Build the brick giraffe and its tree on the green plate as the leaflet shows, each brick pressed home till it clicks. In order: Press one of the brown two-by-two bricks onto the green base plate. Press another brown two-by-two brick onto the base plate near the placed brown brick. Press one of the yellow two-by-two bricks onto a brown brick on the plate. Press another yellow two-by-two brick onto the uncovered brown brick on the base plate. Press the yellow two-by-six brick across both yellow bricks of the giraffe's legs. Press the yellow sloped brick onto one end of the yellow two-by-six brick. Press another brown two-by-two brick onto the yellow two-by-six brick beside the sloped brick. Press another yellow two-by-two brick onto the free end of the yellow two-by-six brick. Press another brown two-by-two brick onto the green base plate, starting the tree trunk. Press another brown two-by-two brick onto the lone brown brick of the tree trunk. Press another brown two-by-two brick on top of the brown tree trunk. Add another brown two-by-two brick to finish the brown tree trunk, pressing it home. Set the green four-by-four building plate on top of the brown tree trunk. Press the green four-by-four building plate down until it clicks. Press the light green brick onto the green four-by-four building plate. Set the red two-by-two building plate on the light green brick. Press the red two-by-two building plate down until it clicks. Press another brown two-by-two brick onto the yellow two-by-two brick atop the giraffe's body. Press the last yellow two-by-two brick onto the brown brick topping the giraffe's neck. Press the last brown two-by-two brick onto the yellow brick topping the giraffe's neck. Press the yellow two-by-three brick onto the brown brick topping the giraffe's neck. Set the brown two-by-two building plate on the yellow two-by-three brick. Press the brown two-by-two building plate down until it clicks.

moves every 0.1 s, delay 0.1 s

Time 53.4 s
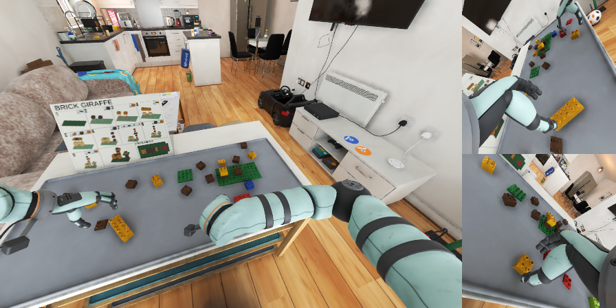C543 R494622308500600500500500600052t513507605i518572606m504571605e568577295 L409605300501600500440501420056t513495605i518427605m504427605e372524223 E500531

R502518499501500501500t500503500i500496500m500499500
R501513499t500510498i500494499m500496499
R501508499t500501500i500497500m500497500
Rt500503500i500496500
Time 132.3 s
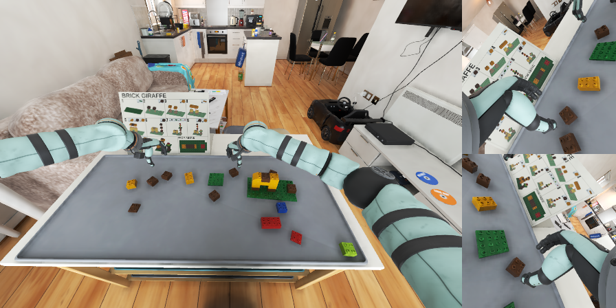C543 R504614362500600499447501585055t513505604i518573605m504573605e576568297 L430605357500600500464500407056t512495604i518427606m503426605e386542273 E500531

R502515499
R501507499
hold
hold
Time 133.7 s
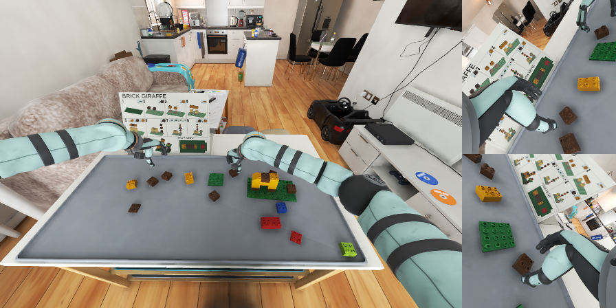C543 R504623362500600499446500584050t513508604i518570605m504571605e574572296 L430605357500600500464500407056t512495604i518427606m503426605e386542273 E500531

R502516499t500505500i500497500m500499500
R501512498t501517497i500490498m500495499
R501507499t500502500i500498500m500497500
R501502499t501508498i500493499m500495499
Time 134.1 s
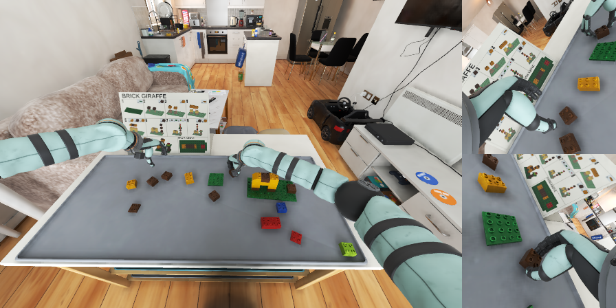C543 R504629362500600500446500584029t513520604i518560605m504563605e573576294 L430605357500600500464500407056t512495604i518427606m503426605e386542273 E500531

Rt502516496i500487497m500494499
Rt502519494i499486496
Rt502518495i499486496m500493498
Rt501515496i499488497m500495499
Rt501512497i500490498m500496499
Rt501509499i500492499m500497500
Rt501506499i500494499m500498500
R501498498t500503500i500496500m500499500
R501491498t500502500i500497500
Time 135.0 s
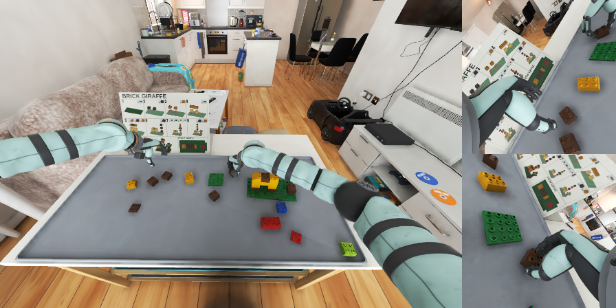C543 R504630362500600500446500584027t513520604i518559605m503560605e573577295 L430605357500600500464500407056t512495604i518427606m503426605e386542273 E500531

R502481498500501500500t500501500
R504469498500504500500t500501500i500498500m500500501
R508460496500506500500m500501500
R518457492500508500500t500501500
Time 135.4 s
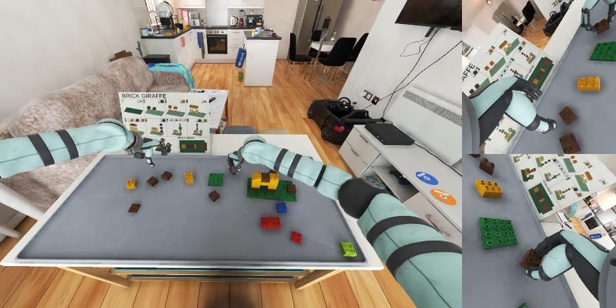C543 R505622362500600500448500586029t512518605i518559606m503561605e575573295 L430605357500600500464500407056t512495604i518427606m503426605e386542273 E500531

R527458488500511500500i500499499m500499499
R536465485500512500500t501500500m500499500
R542472483499512500500e536481490
R546479482499513500500
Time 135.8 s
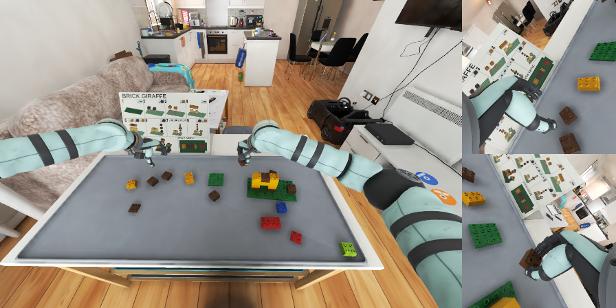C543 R516606358500600501462499592030t512517605i518559605m503561605e587565294 L430605357500600500464500407056t512495604i518427606m503426605e386542273 E500531

R548485481499514500500t500502499
R549490480499514500500t500503499
R549493480499514500500t500504499i500498500m500499500
R549499480499513500500t500507499i500496500m500498499
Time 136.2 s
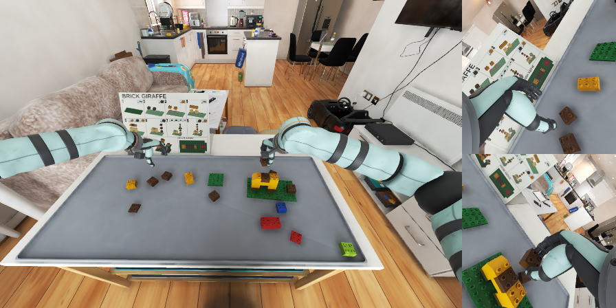C543 R536599350500600501481499598030t513517604i518559605m503560605e604559286 L430605357500600500464500407056t512495604i518427606m503426605e386542273 E500531

R548506481499512499500t500509499i500495499m500497499
R541519483499511499500t500508499
R532530487500510500500t500505499i500496499m500498500
R519532492500508500500t500504500i500497500m500499500
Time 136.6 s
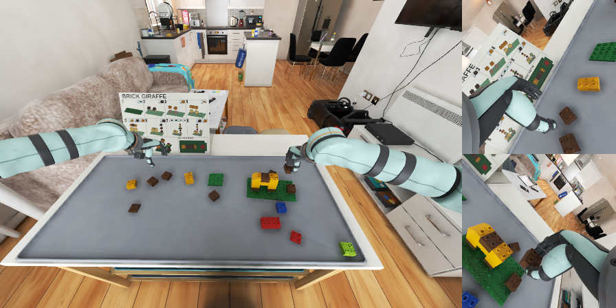C543 R554601343500600500498500600028t513519604i518559605m503560605e617557275 L430605357500600500464500407056t512495604i518427606m503426605e385542273 E500531

R509529496500505500500t500502500i500498500
R503522498500503500500
R500514498t501502500
R499506498i500499500
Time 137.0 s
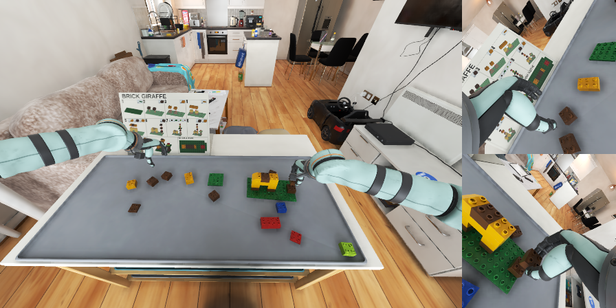C543 R562615340500600500509500600029t512518605i518559605m503560605e619563271 L430605357500600500464500407056t512495604i518427606m503426605e386542273 E500531

Rt501501500
hold
hold
Rm500499500
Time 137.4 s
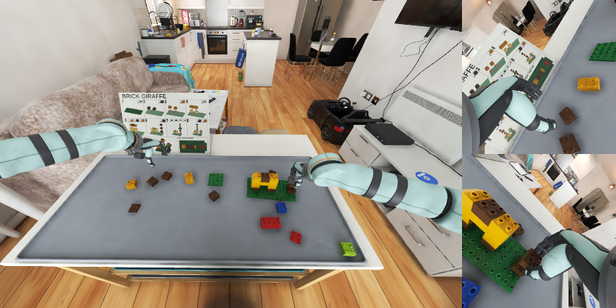C543 R561617340500600501509499600029t513517605i518559606m503560605e619564271 L430605357500600500464500407056t512495604i518427606m503426605e386542273 E500531

Rm500499500
R499498500t499501500m500500499
Rm500500499
hold
Rm500500501
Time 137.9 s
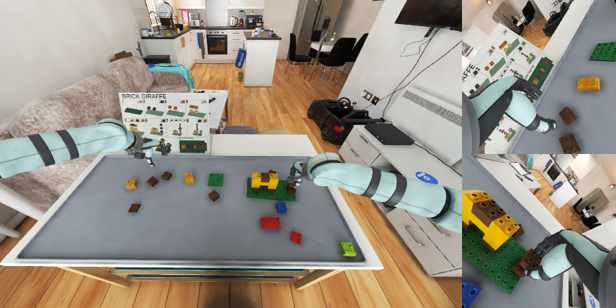C543 R561617340500600500509500600030t513517605i518559606m503560605e619564272 L430605357500600500464500407056t512495604i518427606m503426605e386542273 E500531

hold
Rt501501499
hold
hold
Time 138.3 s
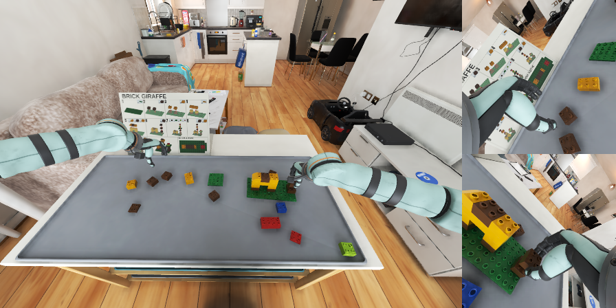C543 R561617340500600500509500600030t513517605i518559606m503560606e619564271 L430605357500600500464500407056t512495604i518427606m503426605e386542273 E500531

hold
R502504499498502499500
R503509500497503498500t500502500
R501508500498502498500t500503500m500499499
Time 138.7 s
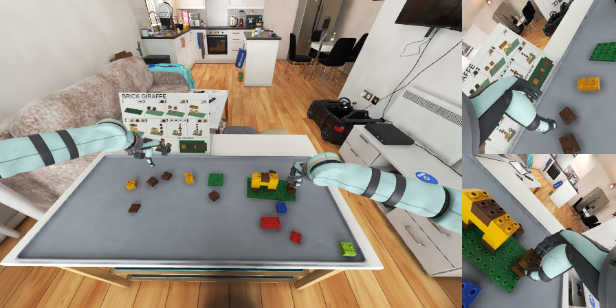C543 R561618340500600500509500600030t513517604i518559606m503560606e618564272 L430605357500600500464500407056t512495604i518427606m503426605e386542273 E500531

R500506499
R501504499t500502500
R500503499
R500502499
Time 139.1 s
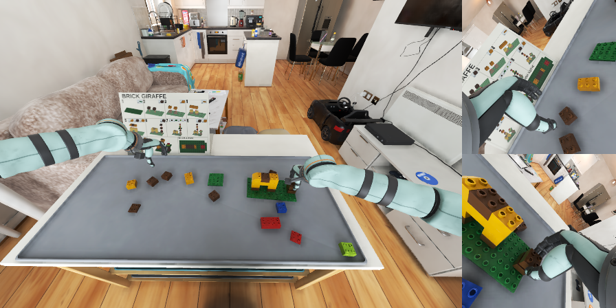C543 R562622341502600497512502599029t513517604i518559606m503560605e617566272 L430605357500600500464500407056t512495604i518427606m503426605e386542273 E500531

R500501499
hold
Rt500501500
hold
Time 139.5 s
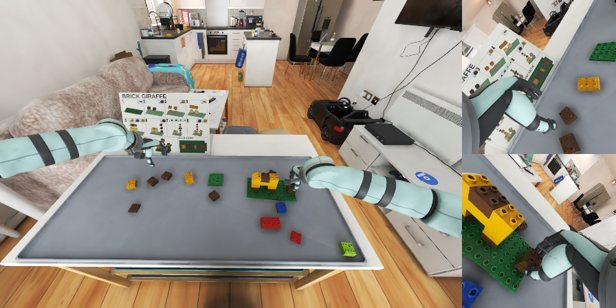C543 R562623341502600497512502599030t513517605i518559606m503560605e617567273 L430605357500600500464500407056t512495604i518427606m503426605e386542273 E500531

hold
Rt500511498i499494499m500498500
R500499499t502524493i499485496m500493499
Rt504536485i499477491m500489496
Rt504538482i499475489m500487495
R500500499i499474489m501486495
R500502499
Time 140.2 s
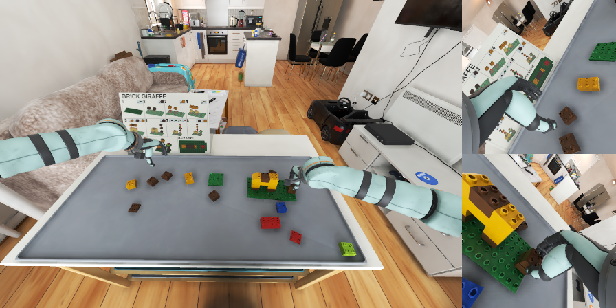C543 R562623341502600497512502599025t513520604i516558605m503559605e617567273 L430605357500600500464500407056t512495604i518427606m503426605e386542273 E500531

R500505499t505537482
R500508499
R500509499
R501508499
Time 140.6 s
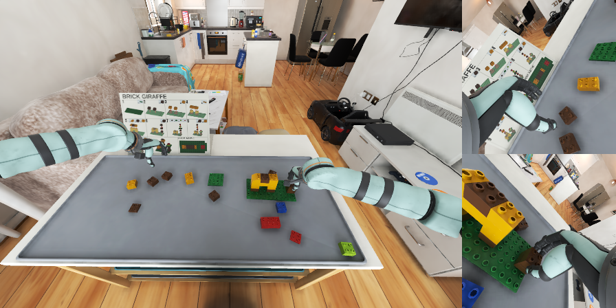C542 R562624341502600498512502599025t513520604i523557605m505559605e617568273 L430605357500600500464500407056t512495604i518427606m503426605e386542274 E500531

R501508499
hold
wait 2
R501503499t502521494i496488496m499493498
R501500498t500501500i500500501m500500501
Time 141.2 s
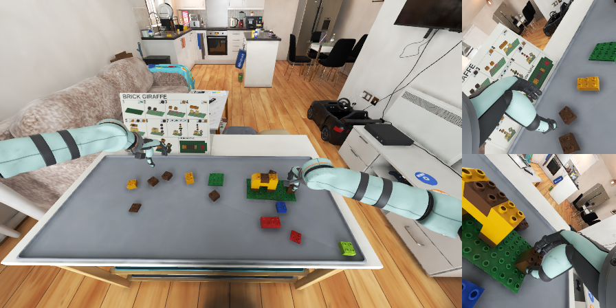C542 R562624342502600498512502599025t513519604i523556605m505558604e617568274 L430605358500600500464500407056t512495604i518427606m503426605e386543275 E500531

R501499499t500499500i500501500m500501500
R501499498t500499500i501501500m500502500
R500498498t500499499i501502499m500502499
R500496498t500498500i501502500m500503500
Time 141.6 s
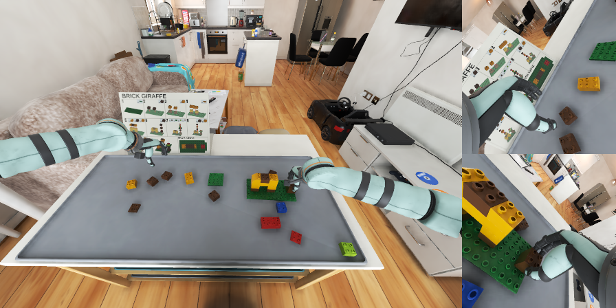C543 R562624341502600497512502599030t513517604i523558605m505560605e617567272 L430605357500600500464500407056t512495604i518427606m503426605e386542273 E500531

R500489499t500492500i499509500m500508500
R500482500500499500500t500488500i498514500m499513500
R499478501500494500500t500490500i496512500m499511500
R498478502501488500500t500495500i496507500m499505500
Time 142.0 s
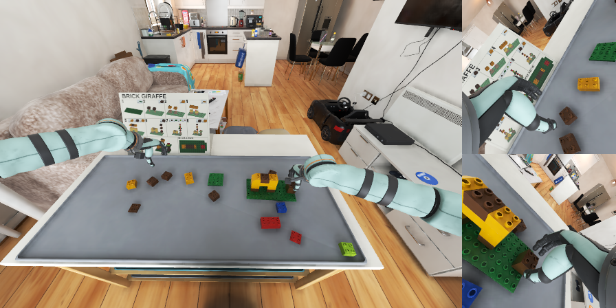C543 R562620341502600497511502599044t513510604i523566605m505568605e617565273 L430605357500600500464500407056t512495604i518427606m503426605e386542273 E500531

R495481505501484501500i496502500
R494486507500483501500
R492491509500483500500
R491494510501483500500e496497506
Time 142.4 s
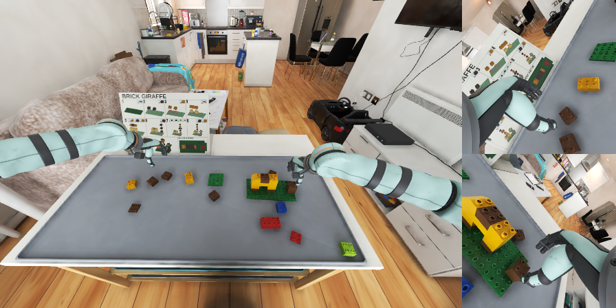C543 R560613343502600498489502599055t513505604i518573605m504573605e619561272 L430605357500600500464500407056t512495604i518427606m503426605e386542273 E500531

R491496510501483501500
R492497510500483501500
R492498509500482500500
R492499509501482500500
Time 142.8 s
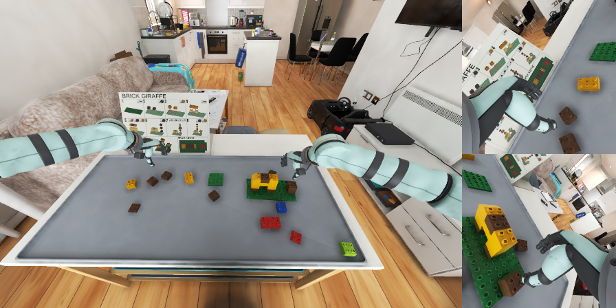C543 R556611348502600499464501593055t513505604i518573605m504573605e617560275 L430605357500600500464500407056t512495604i518427606m503426605e386542273 E500531

R492500509501483501500
R492501509500483501500
R492501510500483500500
R492501510501483500500
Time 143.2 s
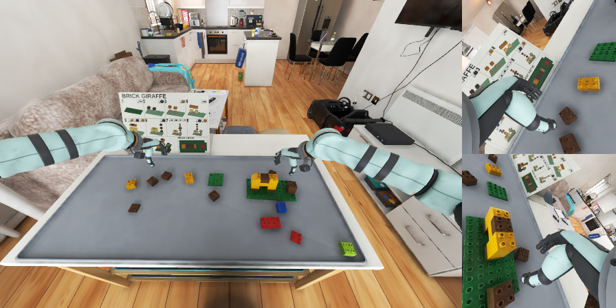C543 R552612352501600500440501580055t513505604i518573605m504573605e613562278 L430605357500600500464500407056t512495604i518427606m503426605e385542273 E500531

R491503510500483501500
R491506510500483501500
R492510509501484500500
R494513507501486500500
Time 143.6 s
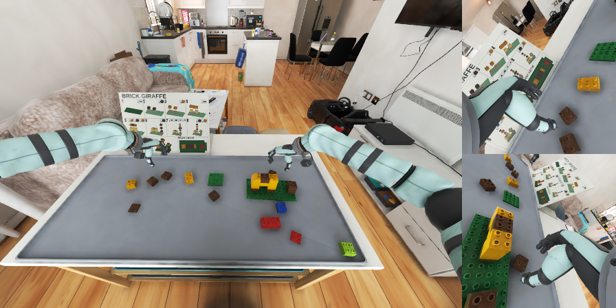C543 R548614358500600500421500562055t513505604i518573605m504573605e607566283 L430605357500600500464500407056t512495604i518427606m503426605e386542273 E500531

R497513503500491500500
R499510500
R501505498
hold
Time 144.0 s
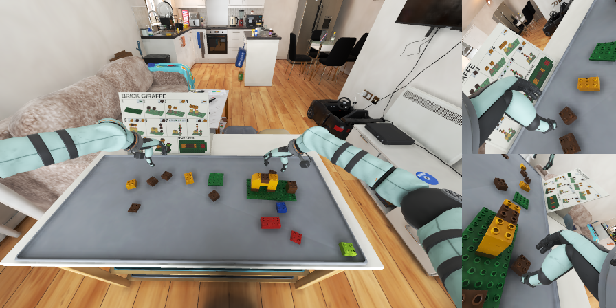C543 R547620360500600500413500550055t513505604i518573605m504573605e601570285 L430605357500600500464500407056t512495604i518427606m503426605e386542273 E500531

hold
R500498499
R500499499t500504500i500497500m500497500
R500506499t500510500i500491500m500492500
R500514499t500513500i500487500m500488500
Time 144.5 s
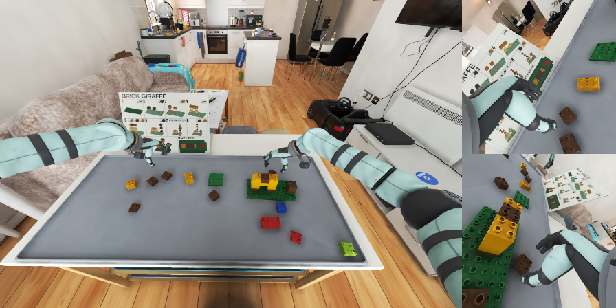C543 R547620360500600500413500550054t513506604i518573605m504572605e601570285 L430605357500600500464500407056t512495604i518427606m503426605e386542273 E500531

R500517499501501500500i500494500m500497500
R500517499t499500500i500499500m500499500
R500512499t500502500i500498500m500497500
R500506499t501511498i500491498m500495499
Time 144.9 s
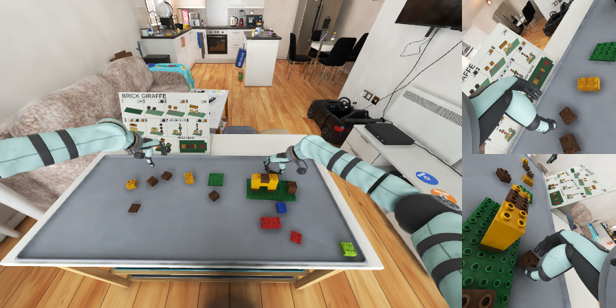C543 R547628360500600500414500551034t513517604i518563605m504565605e600575285 L430605357500600500464500407056t512495604i518427606m503426605e386542273 E500531

R500502499t500501500i500498500m500499500
Rt500504500i500497500m500499500
Rt500510498i500493499m500497500
Rt501517496i499489498m500495499
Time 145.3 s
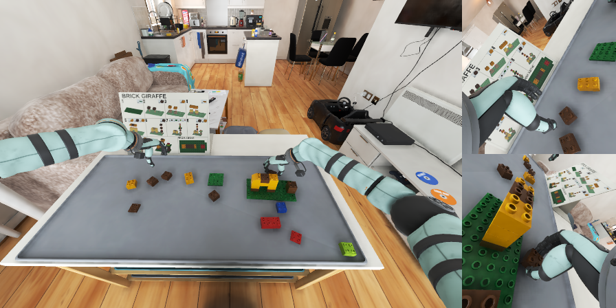C543 R546630360500600501414500551029t513519604i518560605m504562605e599576285 L430605357500600500464500407056t512495604i518427606m503426605e386542273 E500531

Rt501514497i499491498
Rt501511497m500496499
Rt501508499i500494499m500497500
Rt501505499i500496499m500498500
R500497498t501503500i500497500m500499500
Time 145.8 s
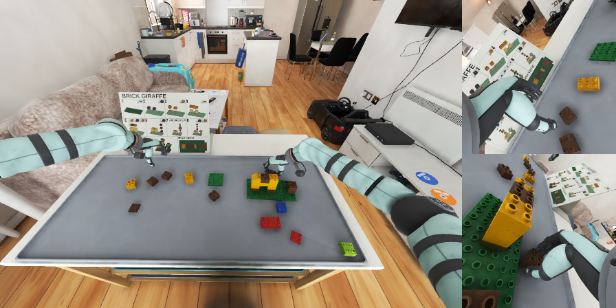C543 R546630360500600501414500551027t513520604i517560605m504560605e599576285 L430605357500600500464500407056t512495604i518427606m503426605e386542273 E500531

R500491498t501502500i500498500
R501483499500499500500t500502500
R501473498500495500500t500502500i500498500
R502465496500491500500i500499500m499500500
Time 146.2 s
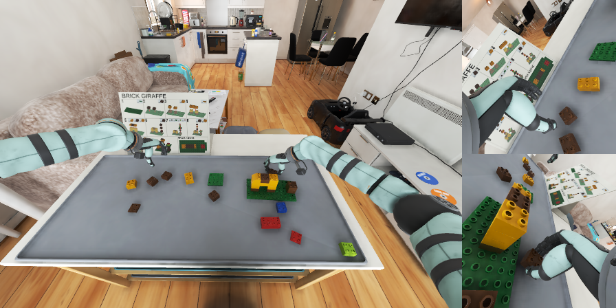C543 R547627360500600501414500550029t513519605i517560605m504561605e600574285 L430605357500600500464500407056t512495604i518427606m503426605e385542273 E500531

R505460492500488500500t500502500
R508459488500485500500t500501499
R514467480500484500500m501500500
R519477472500484501500
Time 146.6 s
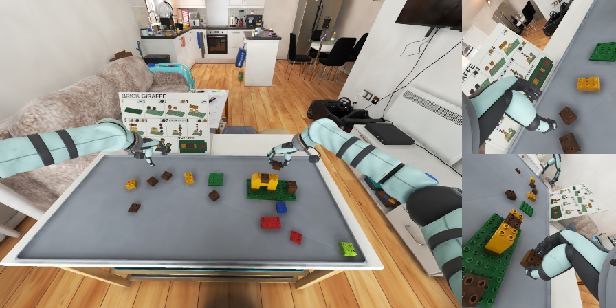C543 R549611357500600501406500534029t513518605i518560606m503561605e603567285 L430605357500600500464500407056t512495604i518427606m503426605e386542273 E500531

R523490467499485501500e521493485
R524501468499486500500t500504500m500499500
R518510475499490500500t500506499i500497499
R510515484499493500500i500496499m500498499
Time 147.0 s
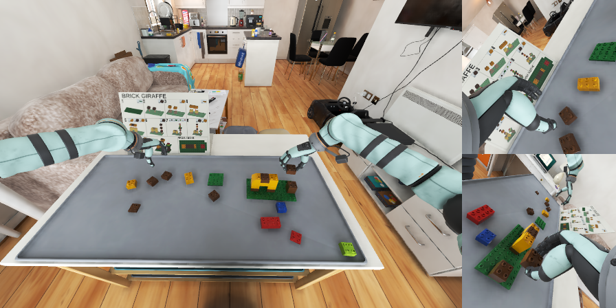C543 R558606344500600501401500512030t513518604i518560606m504561605e613563278 L430605357500600500464500407056t512495604i518427606m503426605e385542273 E500531

R505514492t500504499
R501510497t500503500i500497500m500498500
R500505499m500499500
Rt500504500
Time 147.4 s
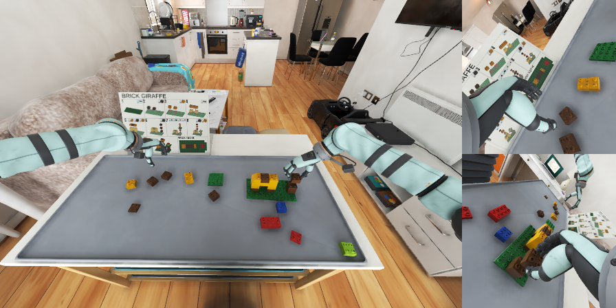C543 R561612340500600500400500506028t513519604i518560605m504560605e615566275 L430605357500600500464500407056t512495604i518427606m503426605e385542273 E500531

Ri500498499
Rt500503500
Rt500502500i500499500
Ri500499500
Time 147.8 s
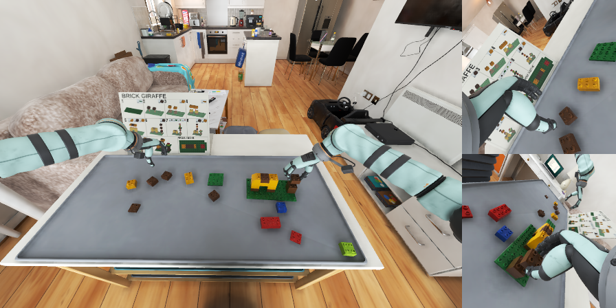C543 R561612340500600500400500506029t513519605i518560605m504560605e615567275 L430605357500600500464500407056t512495604i518427606m503426605e385542273 E500531

hold
Rt500502499m499500500
hold
hold
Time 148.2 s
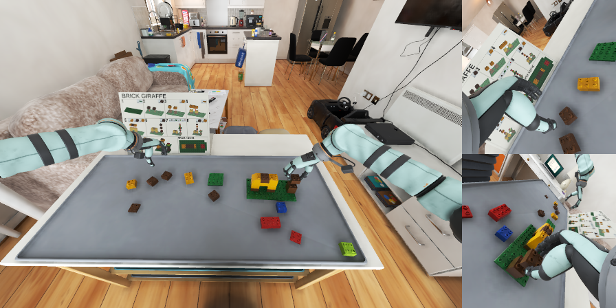C543 R561612340500600500400500506029t513518605i518560605m504560605e615567275 L430605357500600500464500407056t512495604i518427606m503426605e385542273 E500531

Rt500501500
Rt500502500m501499500
Rt500503500
hold
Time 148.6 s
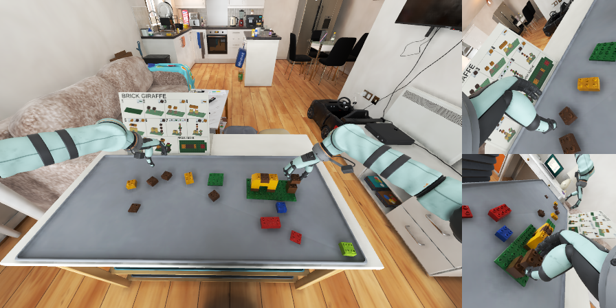C543 R561612340500600500400500506030t513518604i518560605m503561605e615567275 L430605357500600500464500407056t512495604i518427606m503426605e385542273 E500531

hold
R500505499t500502500
R500511499500501501500
R500510499
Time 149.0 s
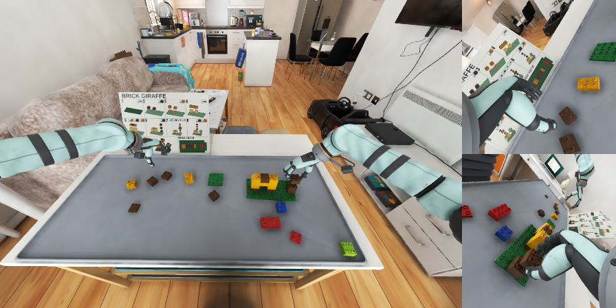C543 R561613340500600500400500506029t513518605i518560605m504561605e614567275 L430605357500600500464500407056t512495604i518427606m503426605e385542273 E500531

R500506499t501501500
R500504499
R500503498
R500502498
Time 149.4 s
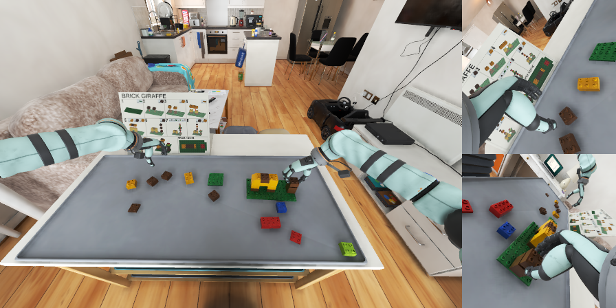C543 R561617340499600500400499507030t513518605i518560605m504560605e614570275 L430605357500600500464500407056t512495604i518427606m503426605e385542273 E500531

Rt500502500
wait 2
R500499499t500511498i500494499m500497499
R500500499t502524493i500485496m500493498
Rt504536485i499477492m500488496
Rt504538482i499475490m500487495
